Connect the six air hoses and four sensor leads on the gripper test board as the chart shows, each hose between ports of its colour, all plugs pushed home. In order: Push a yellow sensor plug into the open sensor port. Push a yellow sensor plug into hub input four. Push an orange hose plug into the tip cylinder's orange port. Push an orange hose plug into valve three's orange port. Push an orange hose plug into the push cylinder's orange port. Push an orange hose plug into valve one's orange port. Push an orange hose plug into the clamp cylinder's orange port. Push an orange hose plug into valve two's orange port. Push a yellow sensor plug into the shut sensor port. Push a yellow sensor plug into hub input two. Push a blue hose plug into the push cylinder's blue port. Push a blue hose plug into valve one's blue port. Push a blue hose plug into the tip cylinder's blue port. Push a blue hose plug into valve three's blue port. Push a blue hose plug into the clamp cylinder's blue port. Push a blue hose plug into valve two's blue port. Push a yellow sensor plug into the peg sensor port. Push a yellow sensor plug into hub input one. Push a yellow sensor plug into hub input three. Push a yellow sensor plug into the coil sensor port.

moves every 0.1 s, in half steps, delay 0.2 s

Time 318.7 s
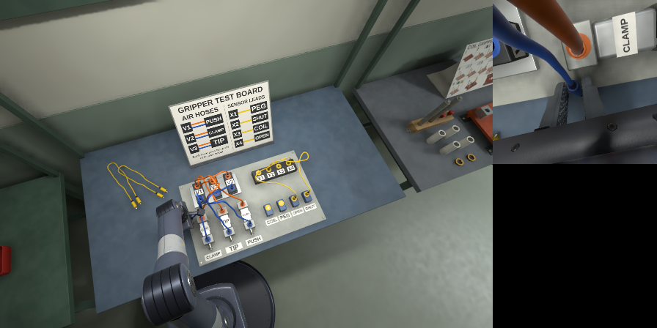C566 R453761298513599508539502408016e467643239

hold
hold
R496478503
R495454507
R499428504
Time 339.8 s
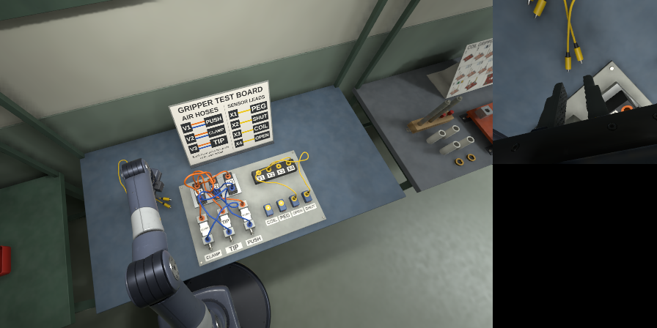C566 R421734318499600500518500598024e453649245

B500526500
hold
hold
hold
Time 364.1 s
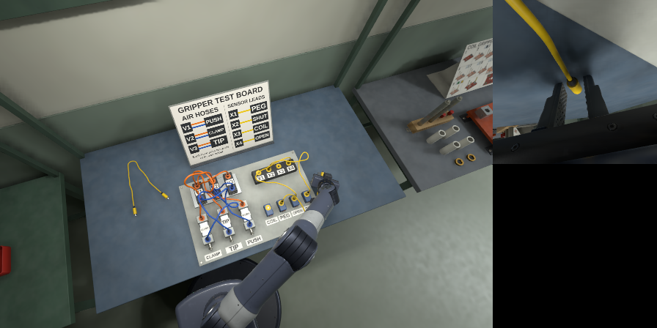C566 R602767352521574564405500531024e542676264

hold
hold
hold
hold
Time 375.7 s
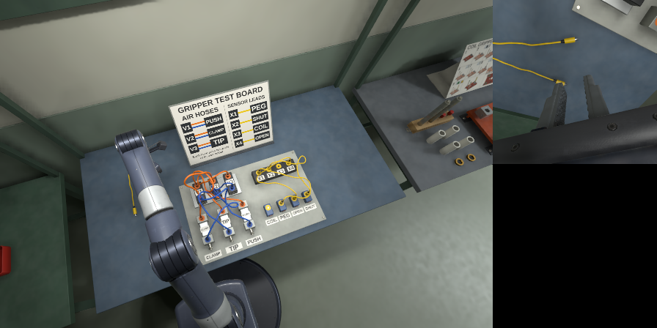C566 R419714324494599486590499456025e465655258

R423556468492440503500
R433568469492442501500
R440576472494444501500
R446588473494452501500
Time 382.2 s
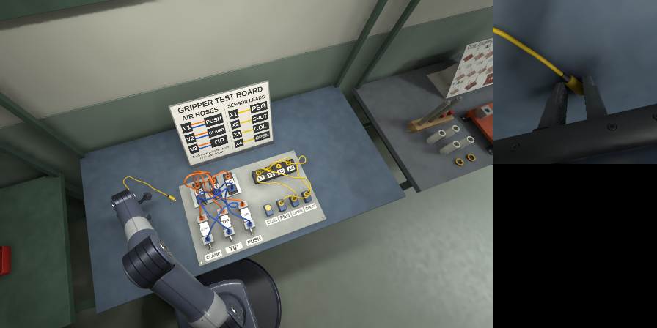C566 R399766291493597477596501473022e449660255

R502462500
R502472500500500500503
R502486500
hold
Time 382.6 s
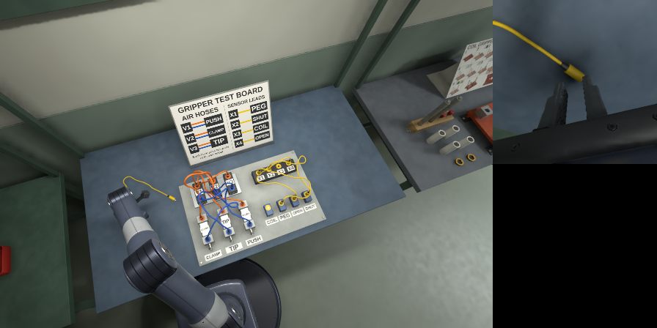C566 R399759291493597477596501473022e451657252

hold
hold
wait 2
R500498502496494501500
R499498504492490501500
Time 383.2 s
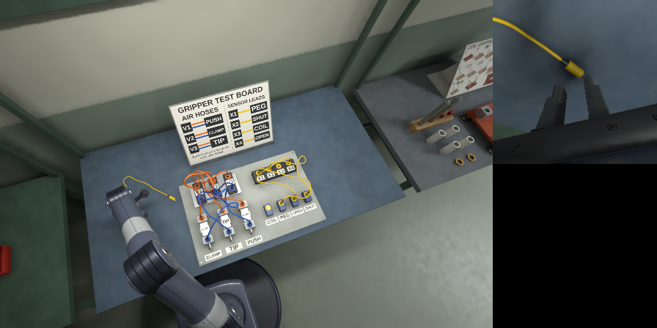C566 R399757291493597477596501473025e451656252

R499498506488486504500
R499498506484482504500
R499498506480478503500
R499498504478474501500
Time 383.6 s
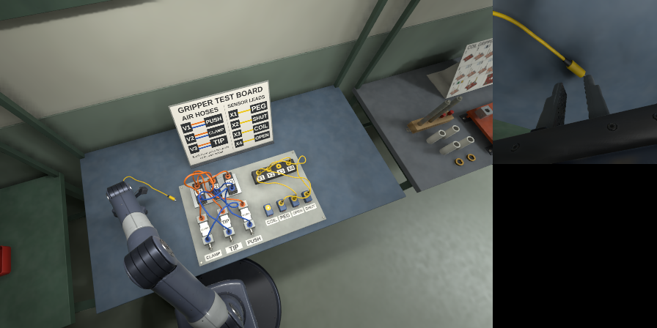C566 R399757292494595469598500481025e450659255

R501496504476472501500
R501496506476472501500
R501496506478474499500
R501496506478476499500
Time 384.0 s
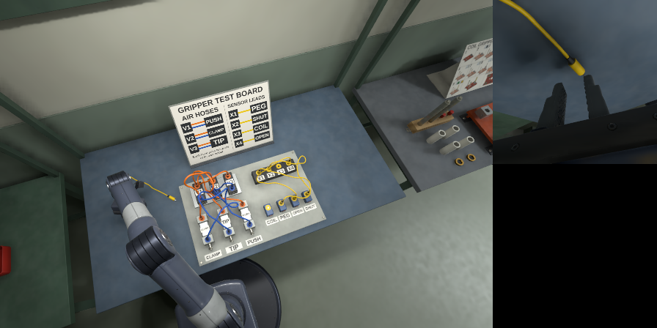C566 R398757294501588453600500501025e446667262

R503498506482480499500
R503498504486482498500
R501496504490486497500
R501498504493492497500
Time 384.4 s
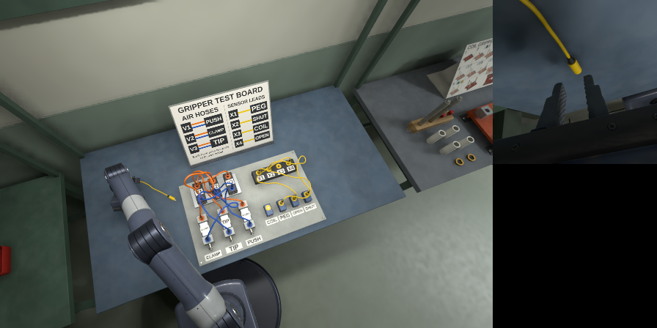C566 R398756296511580441598500518025e442678269

R502498502
hold
hold
R502498500
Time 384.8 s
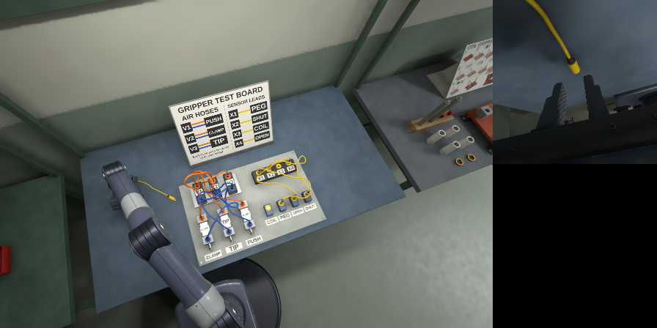C566 R398756296515577439597499523025e439684271

R502500500
R505508493500498502500
R506518487502496502500
R507526481505496503500
R507534479507496503500
R507532481
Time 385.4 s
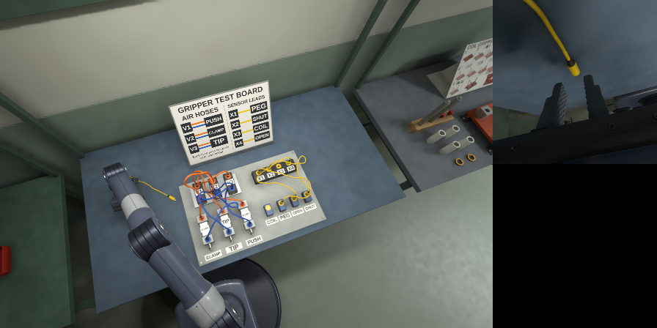C566 R398758295516578439597500525025e439683270

R506526487
R505520491
R503512493
R502506498
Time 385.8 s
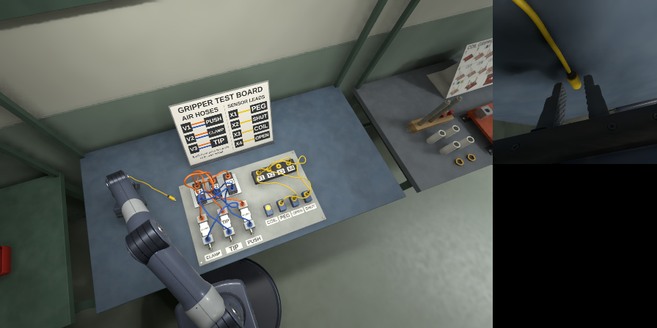C566 R399765291516580442596500526025e439681269

hold
R502500500500500500474
hold
hold
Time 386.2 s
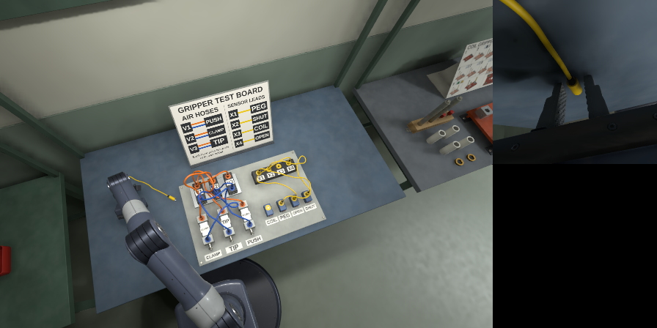C566 R399767291516580442596500526025e439681269

hold
hold
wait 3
R502478498
R502452498
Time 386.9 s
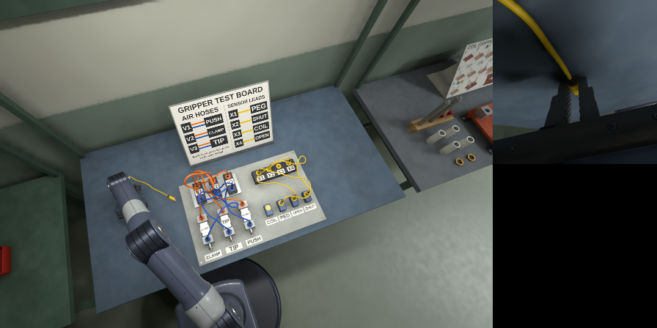C566 R399767291516580442596500527012e439682269

R504426497
R510408497502498502500
R523392493504498501500
R537384489508500503500
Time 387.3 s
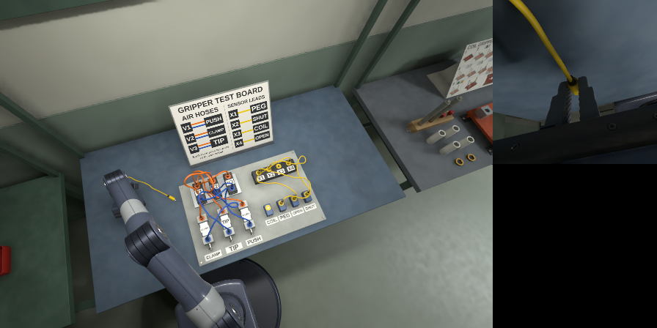C566 R399758291516580442596500526012e441677267

R547382487515500504500
R554386484521500505500
R558390484527500506500
R563390485534500509500
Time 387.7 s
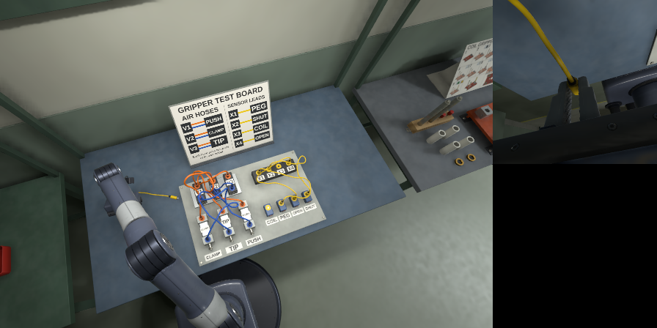C566 R406733289514584448596501527012e450661257

R561392485536500509500
R561390485538500509500
R563390485538500509500
R563388487536500509500
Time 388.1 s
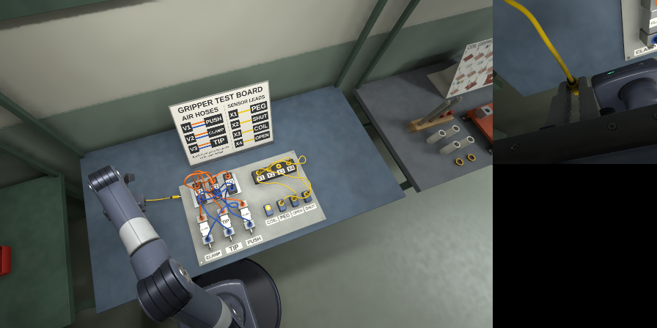C566 R419710285508595470596501527012e467644238

R561388487536502509500
R561390487536504509500
R559388492538506509500
R556382498538508509500
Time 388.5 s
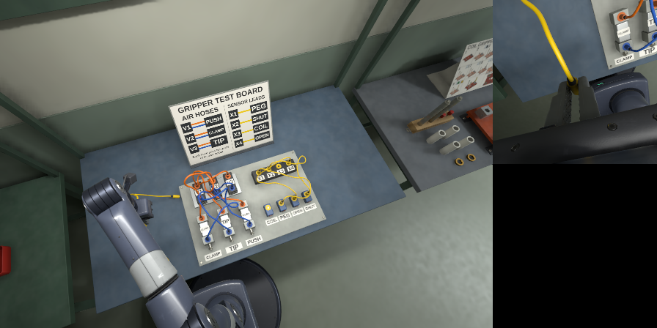C566 R433686282500600497596501526012e483636218

R551378507537510507500
R549376515537512507500
R542376522537512507500
R538376529537512505500
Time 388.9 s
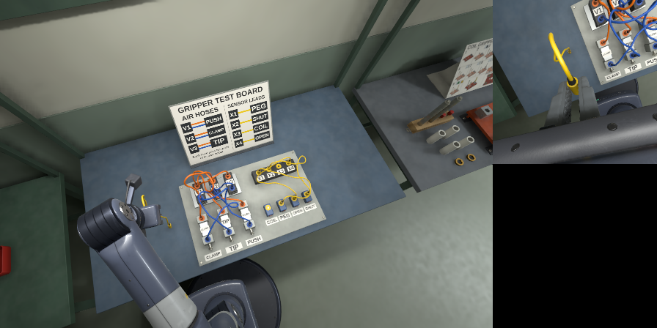C566 R445660281494596526598501521012e494635204

R537376533539512505500
R537374535539512505500
R546378540539510503500
R559388544538510501500
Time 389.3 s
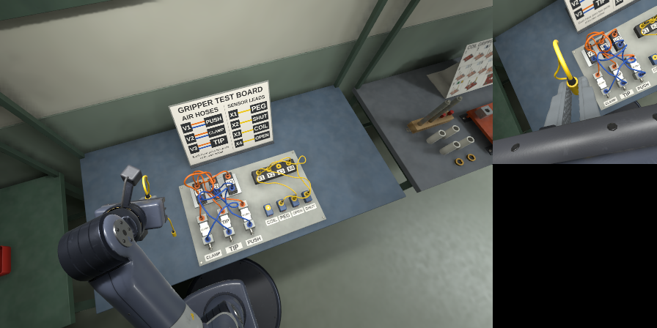C566 R454633287493585552599501512012e494635203

R582406549536512501500
R601430554533512501500
R617460554520512501500
R624486549508512499500
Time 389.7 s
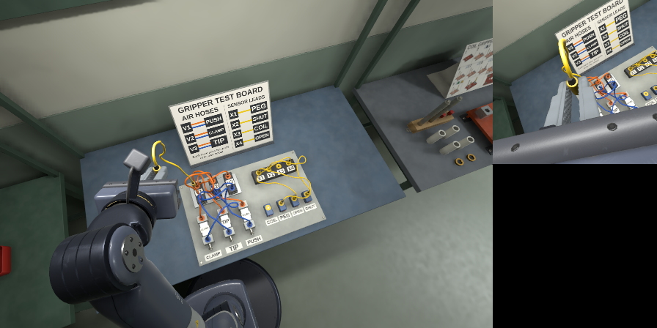C566 R467609295497568574600501504012e492635207

R626502551502512500500
R626506551500512500500
R628510551500512500500
R626514549500512500500
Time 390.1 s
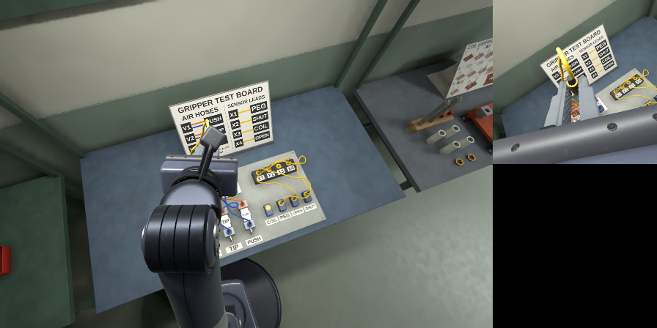C566 R492603306503560580600501496012e491635210

R625522553500512500500
R619532556500510500500
R605544558502508500500
R589554558502508500500
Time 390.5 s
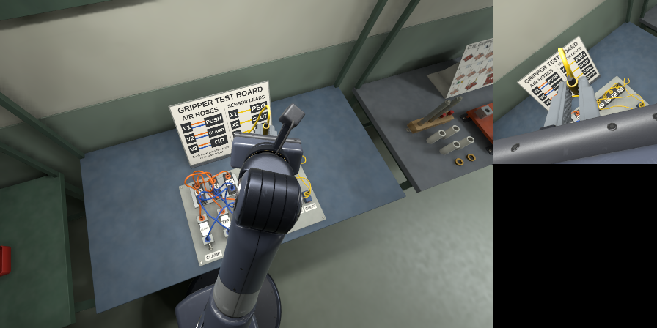C566 R519606317509561579599501487012e496636222

R568558553
R549554544
R530540530
R519524518
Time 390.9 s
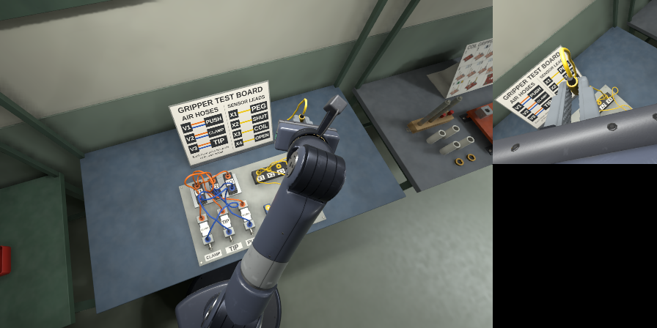C566 R538617330513561579598501483012e502638229

R507512509
hold
hold
hold
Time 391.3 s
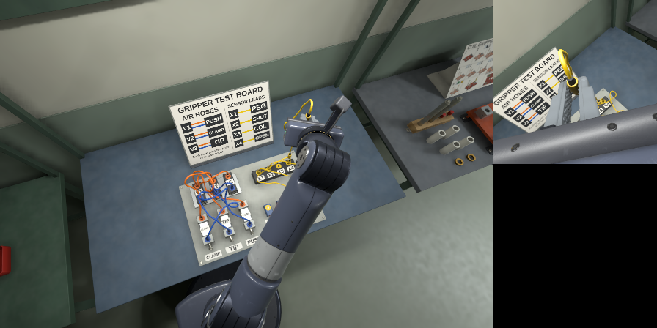C566 R543623334513560579598501482012e503639230

hold
hold
hold
R498500500
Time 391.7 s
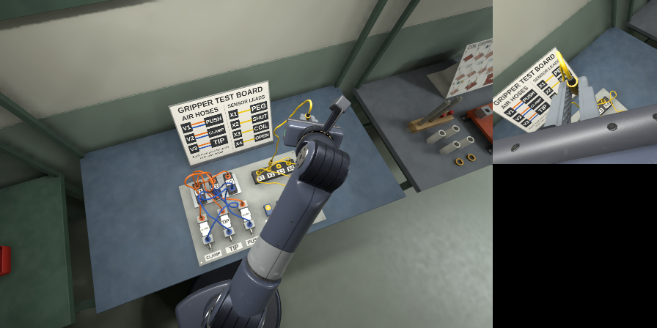C566 R543623335513560579598501482012e503639230

hold
R498500498
hold
hold
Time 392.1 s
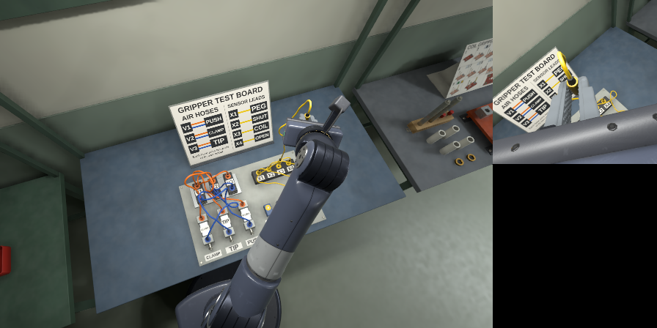C566 R543623335513560579598501483012e503639230

hold
hold
hold
B499495500
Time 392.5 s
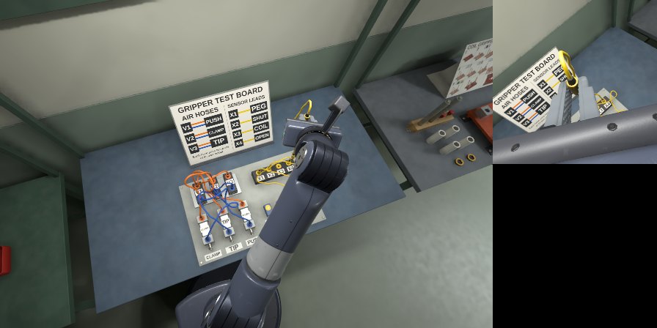C566 R543624335513560579598501483012e502639230

B498486500
B497475500
B495464500
B494454500
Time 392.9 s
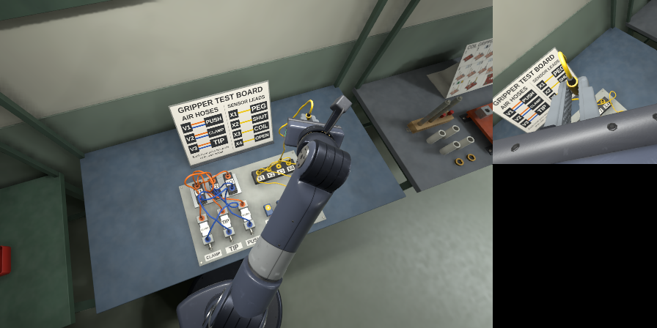C566 R545623335514560579598501482012e505639230

B493446500
B492440500
B492438500
B491436500
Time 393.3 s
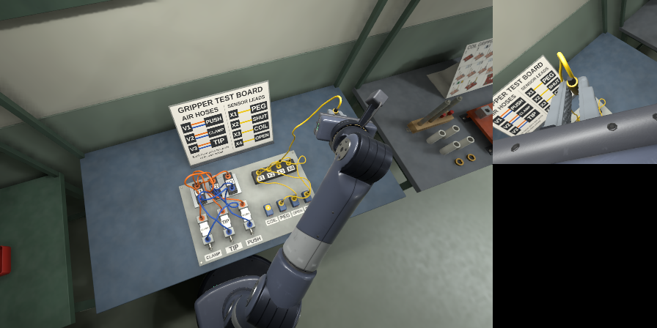C566 R564623339514560579598501482012e524639234

B491436500
B492440500
B493444500
B494453500
